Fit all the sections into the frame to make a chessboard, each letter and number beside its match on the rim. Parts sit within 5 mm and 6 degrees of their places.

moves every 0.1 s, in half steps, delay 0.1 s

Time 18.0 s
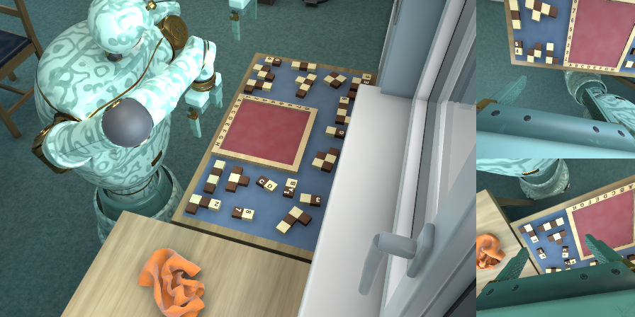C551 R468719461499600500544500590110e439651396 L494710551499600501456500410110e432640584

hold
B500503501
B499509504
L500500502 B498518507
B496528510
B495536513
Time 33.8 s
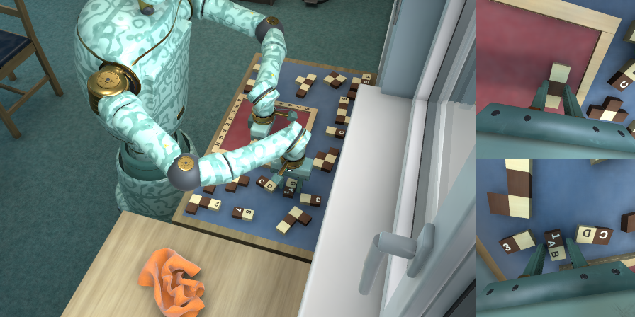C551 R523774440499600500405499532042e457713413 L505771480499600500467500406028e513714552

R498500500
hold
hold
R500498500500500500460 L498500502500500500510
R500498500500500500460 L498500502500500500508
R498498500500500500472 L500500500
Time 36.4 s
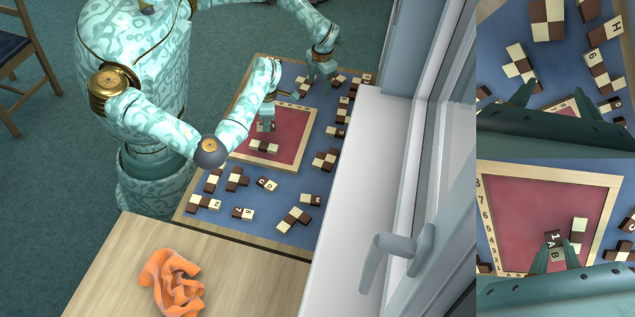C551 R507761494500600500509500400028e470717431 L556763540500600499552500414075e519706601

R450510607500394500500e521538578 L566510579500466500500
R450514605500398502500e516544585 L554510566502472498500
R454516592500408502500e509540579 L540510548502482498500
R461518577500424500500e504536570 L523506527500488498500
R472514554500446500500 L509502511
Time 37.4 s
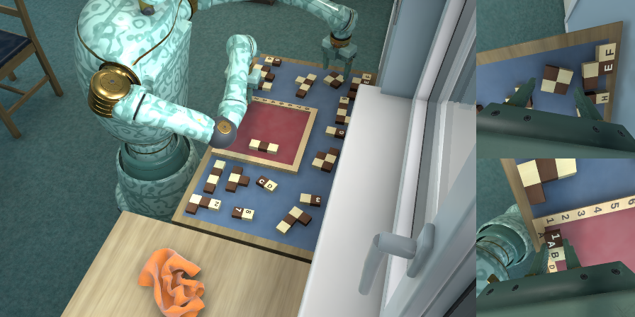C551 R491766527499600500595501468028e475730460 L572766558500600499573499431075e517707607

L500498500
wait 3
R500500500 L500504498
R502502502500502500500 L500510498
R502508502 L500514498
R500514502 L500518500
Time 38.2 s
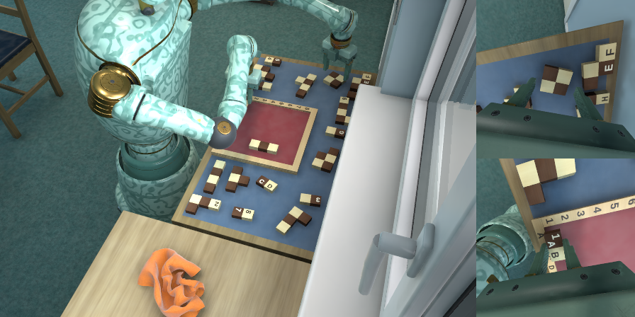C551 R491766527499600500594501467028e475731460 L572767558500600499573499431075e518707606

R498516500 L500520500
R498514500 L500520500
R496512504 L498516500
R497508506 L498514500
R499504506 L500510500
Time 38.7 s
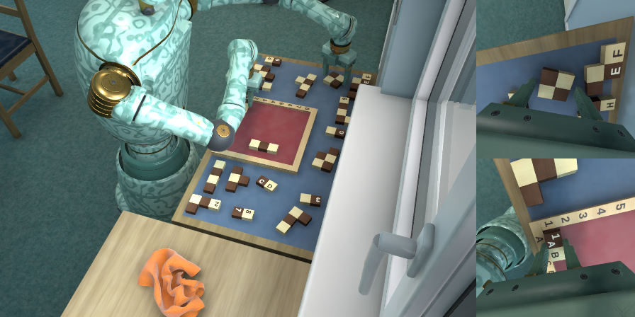C551 R491770528499600500594501467028e473734461 L572773558500600499573499431075e517710606

R498502502 L500504500502500502500
L498500500
L498498500500500500500
hold
hold
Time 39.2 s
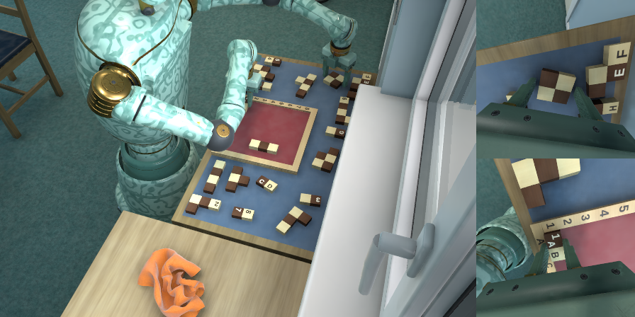C551 R491771529499600500594501467028e473735462 L572774558499600500573500431075e518711605

hold
hold
R498500500
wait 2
R498500500500500500510 L500500500500500500460
R498500500500500500508 L500500500500500500460
L498498500500500500460
L498498500500500500490
R498492500 L498490500500500500490
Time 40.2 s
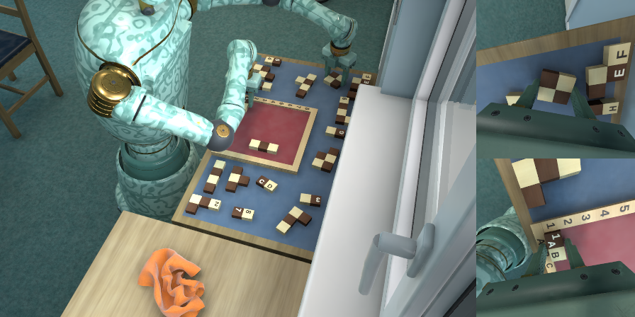C551 R491771529499600500594501467036e473735462 L572774558499600500573500431059e518711605

R498478500 L498476500500500500490
R497470492 L495464495500504498500
R492472481498500500500 L488456485500510500500
R487478461496500500509 L474456467500520500500
R479486442e494486446 L460462448500532500500
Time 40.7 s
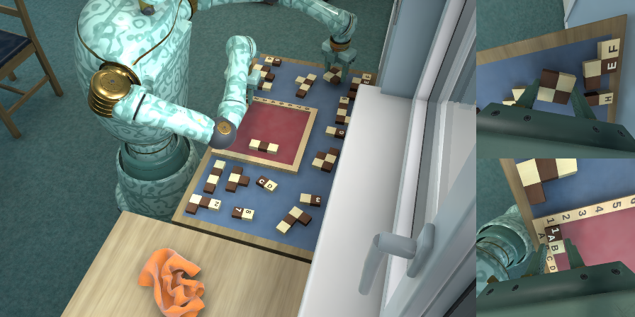C551 R490766527499600499594500467036e475730459 L571768557500600500570500429059e518708606

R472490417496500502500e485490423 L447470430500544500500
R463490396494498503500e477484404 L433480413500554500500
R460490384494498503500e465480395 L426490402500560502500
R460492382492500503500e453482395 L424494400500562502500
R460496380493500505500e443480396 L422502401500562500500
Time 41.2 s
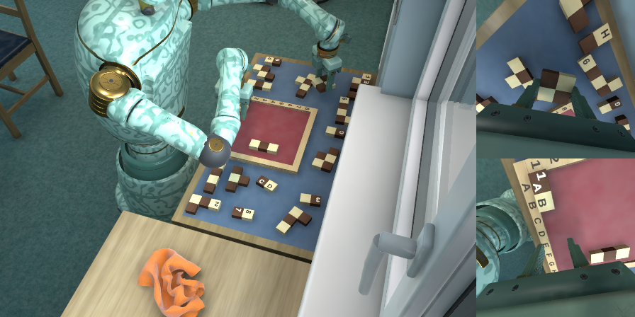C551 R483763503499600496595500468045e470726437 L556761536500600500534500406059e520706599

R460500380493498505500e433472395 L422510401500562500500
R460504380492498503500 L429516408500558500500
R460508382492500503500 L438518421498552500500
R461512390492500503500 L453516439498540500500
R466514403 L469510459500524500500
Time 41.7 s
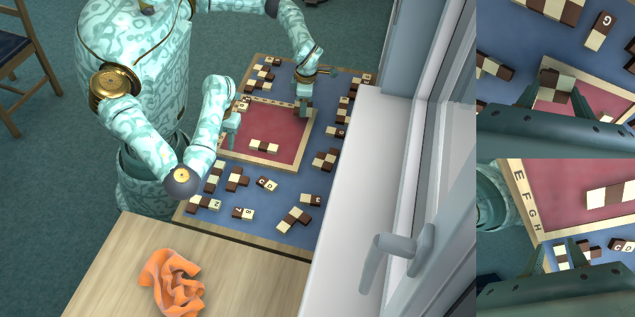C551 R472763471496599490595501468045e450721410 L537764511500600500479500402059e521710582

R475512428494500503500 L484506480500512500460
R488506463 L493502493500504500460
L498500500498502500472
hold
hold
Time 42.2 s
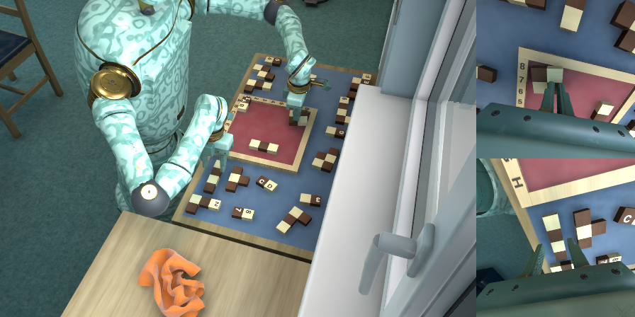C551 R467766456495599487595501468045e435722401 L533766505500600500467500406000e520711577

L500498500
hold
L498498500500500500540
R498500496 L498496502500498498540
R497500492 L500494504500494496540
R497500490 L503492508497488494536
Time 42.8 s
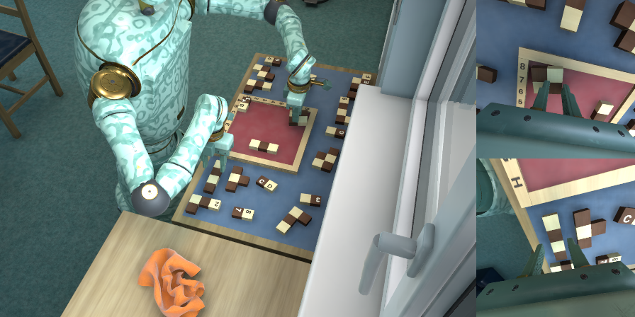C551 R467766456495599487595501468045e435722401 L533765505500600499467499405039e520711577

R499502490 L503492512497484492500
R499502494 L504492514497480490500
L506492513497480490500
R498500500500498500500 L505494511499484492500
L503496508499490494500
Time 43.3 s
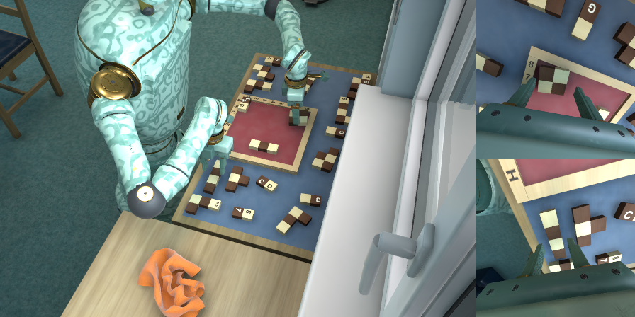C551 R467766454495599487595501468045e433722400 L534764508508600497482499402075e521709581

hold
R500498500 L498500502500498500500
hold
L500498500
hold
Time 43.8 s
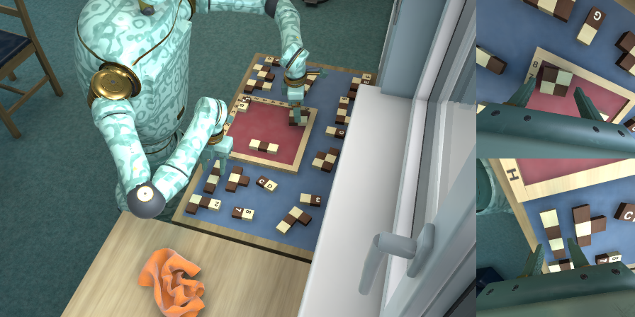C551 R467766454495599487595501469045e432722400 L534763509510599498487499401075e521709583

hold
hold
L500508500498500500500
L500518500498502502500
L500522500498502502500
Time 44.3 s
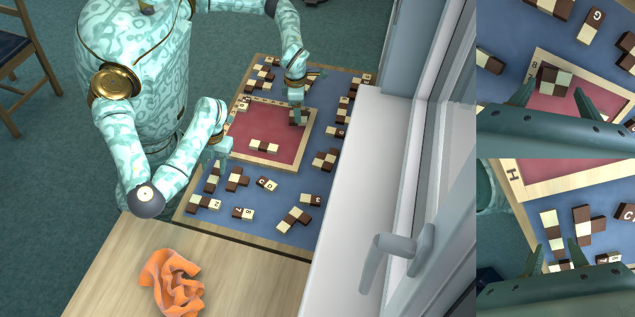C551 R467766454495599487595501469045e432722400 L535765509510599497487498401075e521709583

L498524500
L500518500498500500500
L500512500
hold
hold
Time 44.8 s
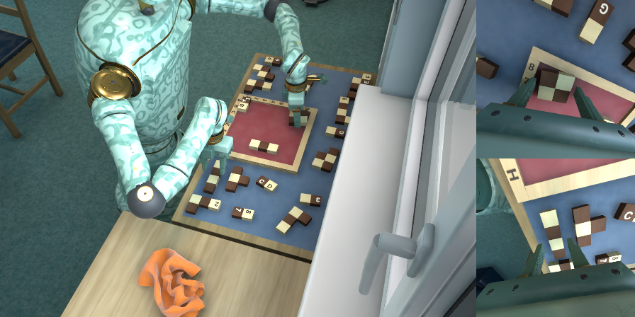C551 R467766454495599487595501469045e432722400 L535770509509600496486497401075e520713583

hold
L500498500500500500460
L500498500500500500460
L498498500500500500460
L498500500500500500490
L500492502500500500490
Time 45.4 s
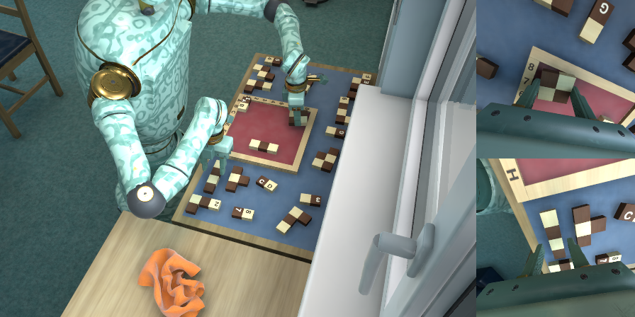C551 R467766454495599487595501469045e432722400 L535769509509600496486497401059e520713583

L500478500500500500490
L498468498500502500500
L496466498500504502500
L495474495502508504500
L495488491503514506500
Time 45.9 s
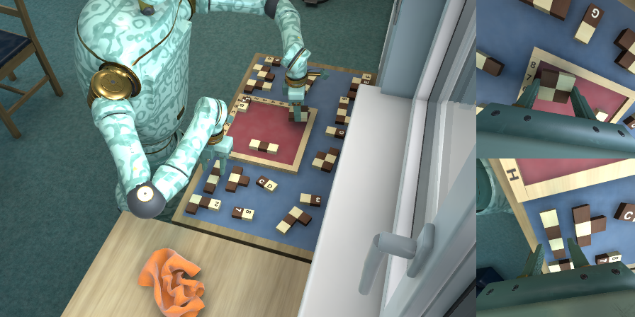C551 R467766454495599487595501469045e432722400 L534763509508600496484497401059e521710583

L495500489505518507500
L493508489505520509500
L495512491505516507500
L495510493503512506500
L498504496
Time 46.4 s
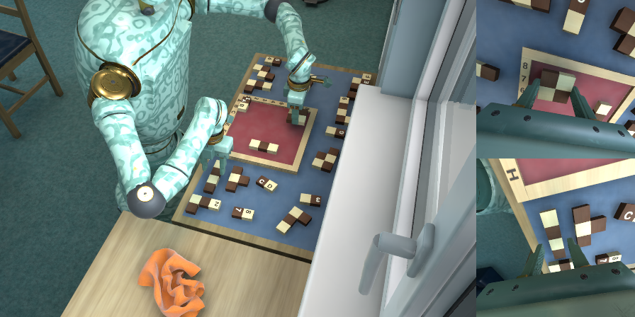C551 R467766454495599487595501469045e433722400 L533765506500600499469500405059e521710578

L498500498500502500500
hold
hold
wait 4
R498508500 L500502502502500502500
R498520502 L500508502
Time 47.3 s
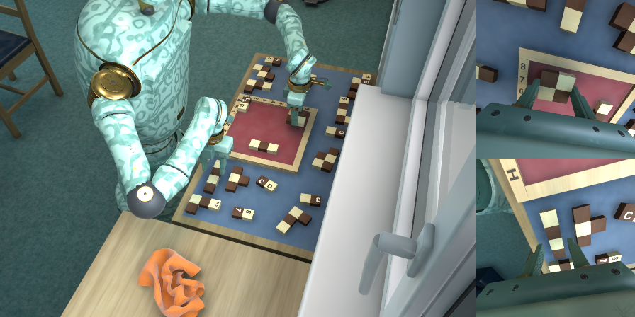C551 R467766454495599487595501469045e432722400 L533765505500600500467500406059e520710577

R498526502 L500512500
R500524500500500498500 L500512500
R500514500 L500508500
hold
hold
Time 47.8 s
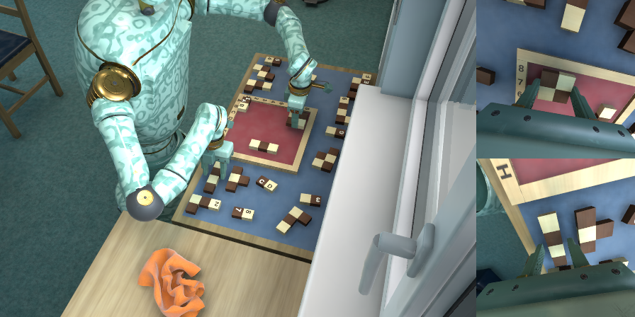C551 R467772454495599486595500469045e431726401 L533768505499600500467500406059e520712576

hold
R498504500 L498504502
R498508500 L498512500
R500506500 L502512500
L506508499
L504504500
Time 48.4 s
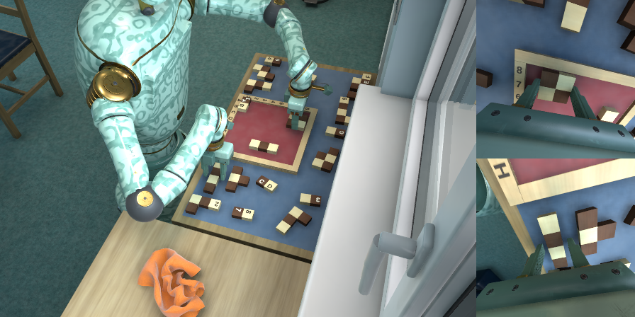C551 R467773454495599487595500469045e430728401 L534770505499600501467500406059e520713576

hold
L500502500500500500500
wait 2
R500500500500500500460 L500502500500500500510
R500500500500500500460 L500502500500500500508
R498500500500500500460
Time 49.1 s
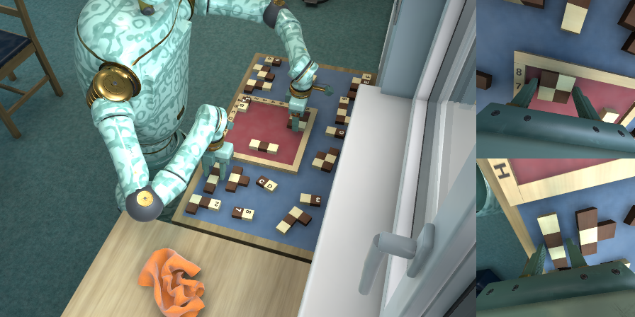C551 R467773454495599487595500469029e430728401 L534771505498600500467500406069e520714576

hold
R498492502 L498490500
R500478502 L498476500
R504464502500506500500 L501468508
R509456505500518500500 L502472520500502500500
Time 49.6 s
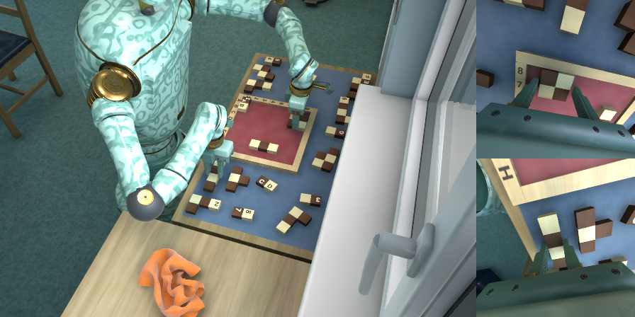C551 R467770454495599487595500469028e431726401 L534768505498600500467500406067e520712576

R520458512500534500500 L505478542500504500479
R534466518500552500500 L508486566500506500500e501500562
R549474522500574500500 L513490591500508500500e498504585
R562482529502592500500 L515492613500510500500e490502604
R568488534502604500500 L517496627500512500500
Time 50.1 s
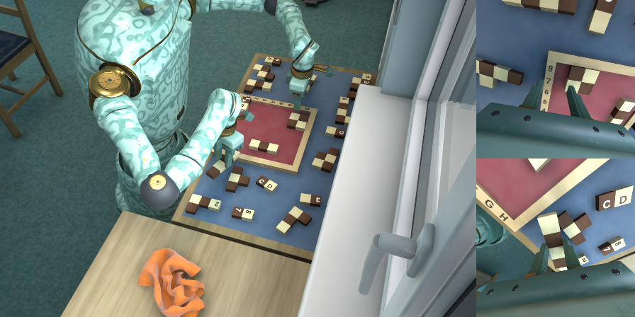C551 R476761458489599490569500428028e441715402 L536763522499600500462500408046e520710589

R570492534500606498500 L517500631500512500500
R572494534500606498500 L515508623500512500500
R572496534500608498500e542488529 L514514605500510500500
R574496533500608498500 L512516581502508500500
R574500533500606498500 L506512554
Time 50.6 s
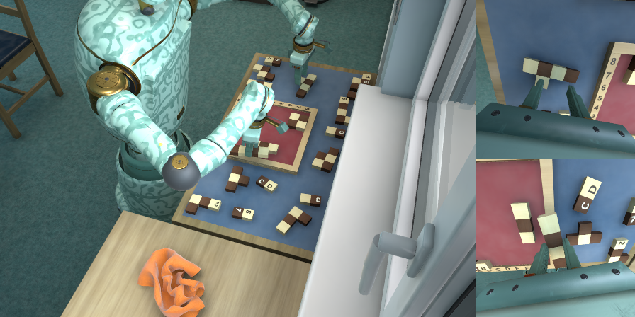C551 R495760467486599503476499403028e455709410 L540765553500600499453499412046e512711618

R574500533500608498500 L504504530500502500500
R574504533502608498500
R576506531502608498500
R576510531500606500500
R572512530500600500500
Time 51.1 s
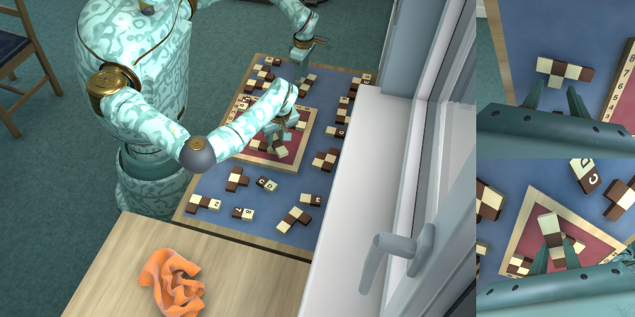C551 R516761476495599513405499468028e464705420 L541766559500600499451499413046e509712624

R561516525500588498500
R546516517500568498500
R529512511500544498500
R517506508500524498500
hold
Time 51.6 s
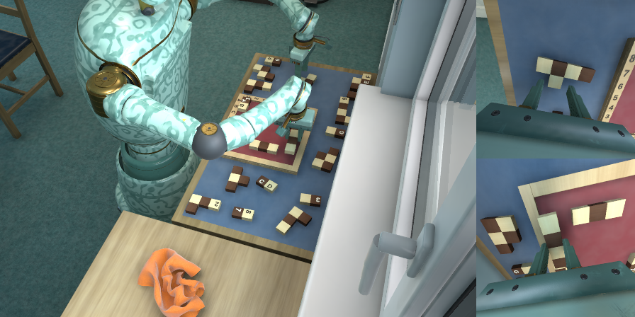C551 R529765482503599513405499531028e471704429 L541766559500600500451499413046e509712624

hold
hold
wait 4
R498504500 L498504500
R498508498 L496510500
R498512498 L498514500
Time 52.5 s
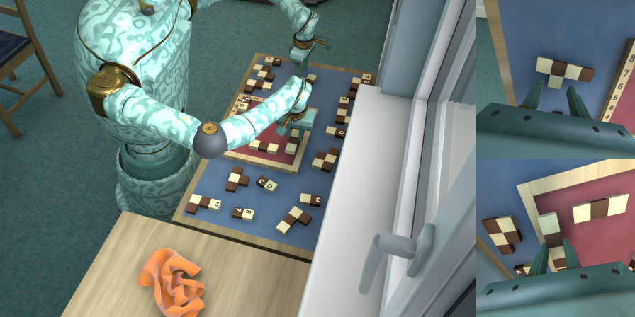C551 R529765482504599512406500533028e471704430 L541767559500600499451499413046e509712624

R498514500 L498518502
R498516500 L498520502
R500514500 L498520500
R502510502 L500516500
R504508504 L500512500502500500500
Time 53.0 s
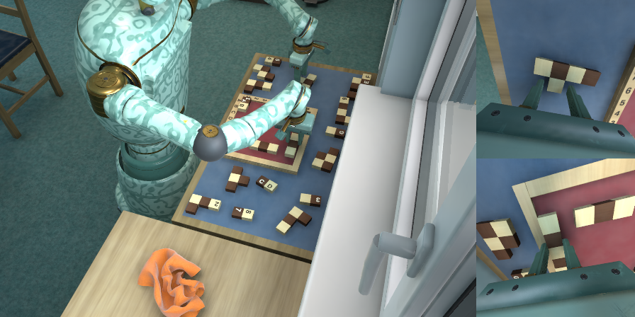C551 R529769482504599512405499533028e471706430 L541772559500600499451499413046e508714624

R504504504 L498508500
R502502502 L498504500
L498502500
hold
hold
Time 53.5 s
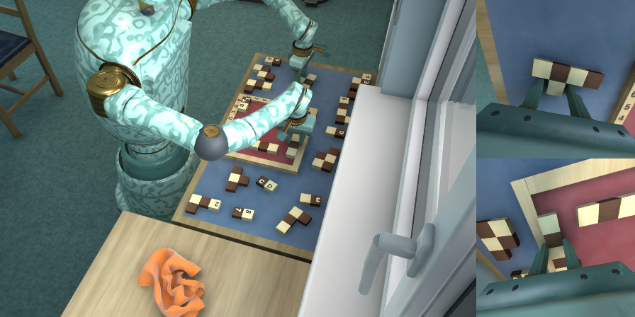C551 R530771482504599512406499533028e472707431 L541774559500600500451500413046e508715623

hold
R498500500500500500510 L500498500500500500460
R498500500500500500508 L500498500500500500460
L500498500500500500460
L498498500500500500490
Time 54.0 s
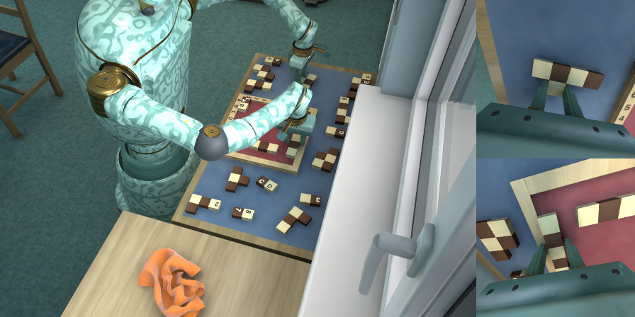C551 R530771482504599513405499533036e472707431 L541774559500600500451500413028e508715623

R500490500 L498490500500500500490
R500476500 L498476500500500500490
R503470494498502500500 L495464495500504500500
R512472482496502500500 L490458485500510500500
R530480464494504503539 L480458468500520500500
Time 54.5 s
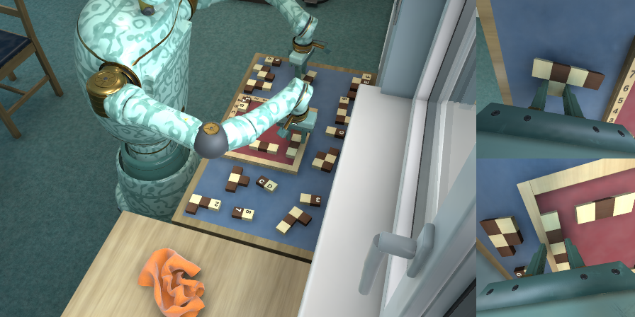C551 R531766481504599512406500534036e472705431 L540769558500600500449500414028e509713623

R548488446491508505500 L468462449500532500500
R558498433489510505500 L456470433500544500500
R564508426488510503500 L446480416500554500500
R555514435488510503500 L440488404500562500500
R539510455490508501500 L438494403498564500500e524516417
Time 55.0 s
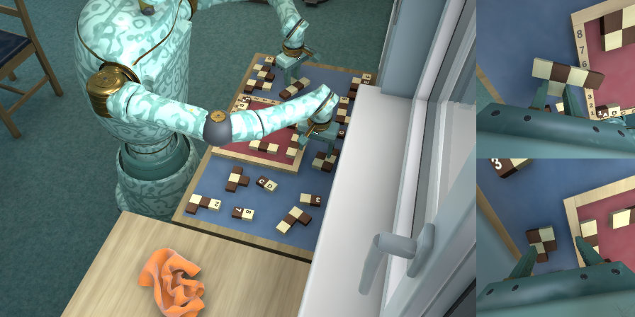C551 R545766465499600503409498541075e476704439 L530761541500600501420500439028e515711613

R521504475 L438498405498562500500e518520411
R507502491 L436500405500562500500e513520406
L436504403500562500500
R500500500 L438512403498562500500
L443516408498560500500
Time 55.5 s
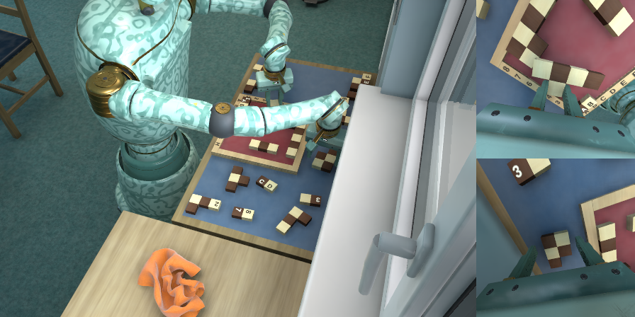C551 R549767461499600500410499543075e479705447 L513761514500600500400500495028e520715588

L451518423500552500500
L461516442500538500500e483530438
L473512463498524500500e485524461
L485506480498514500500e491514479
Le497504492
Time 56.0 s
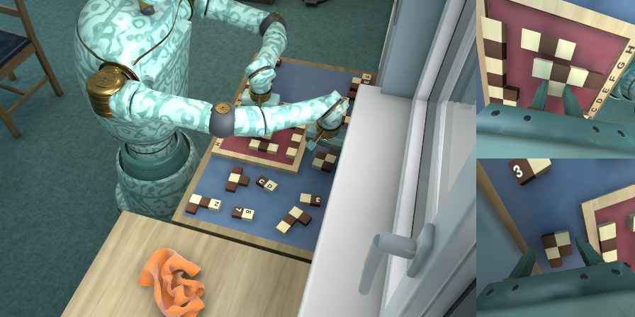C551 R549767461499600500410500543075e479705448 L503766497500600500405500532028e517721568

hold
L500498500
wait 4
R498506500 L500502502
R498512500 L500506504
R498520498 L500510502
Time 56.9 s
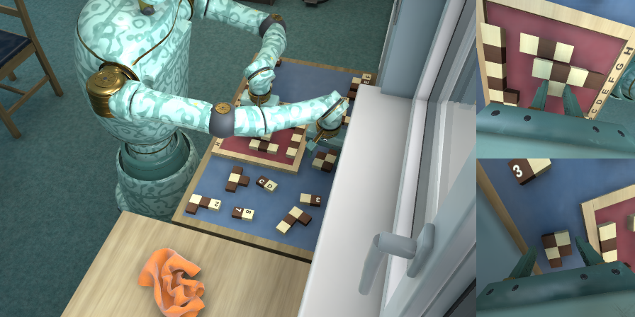C551 R549767461499600500410500543075e479705447 L503766497500600500406500533028e516722567

R498522500 L500514500
R498522500 L498516496
R500520500 L497516494
R500514500 L498514496
R498508502 L498508500
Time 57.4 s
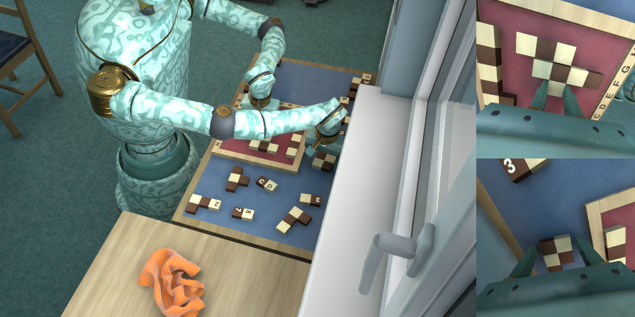C551 R549773461499600500410500543075e479708449 L503770496499600500405500533028e515725567

hold
L498500500
hold
hold
R500498500500500502460 L498500500500500502510
R500498500500500502460 L498500500500500502508
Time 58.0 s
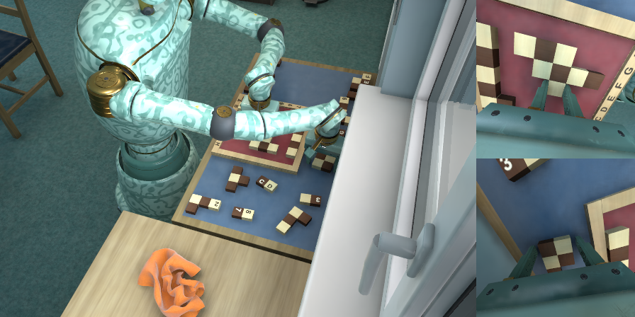C551 R549775461499600500410499543075e479709449 L503771496500600500405500533028e515726567

R500500500500500500460
R498500500500500500490
R498492500500500500490 L500492500
R498478500500500500490 L500478500
R496462502498496500500 L499468508500496498500
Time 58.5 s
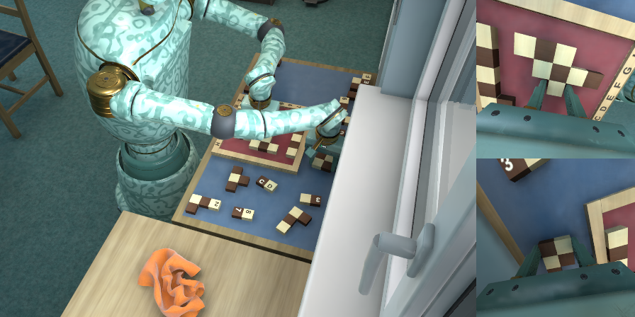C551 R549774461499600500410499543059e479709450 L503770496499600500405499533036e515726567

R491454507498486500500 L500468520500490498500
R484454516500470500500 L503476540500480500539
R475458523500454500500e490474463 L503484560500466502500
R466466534498436500500 L506488582500452500500e514482581
R455480542498420500500 L508490604500442500500e510480604
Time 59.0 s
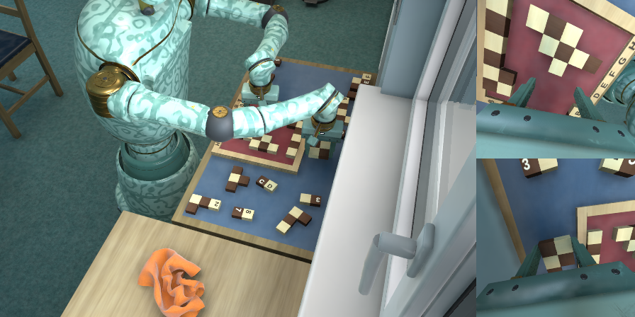C551 R545763464499600498401500517059e477703443 L503764507499600499401500513075e518719575

R451492546498410500500 L510490620500434500500e502476621
R451498548498408500500 L511492624502432500500e489474626
R451502548496408500500 L508496622502432502500
R450506550498408498500 L508500622502432502500
R453512546498414500500 L511506624502432502500
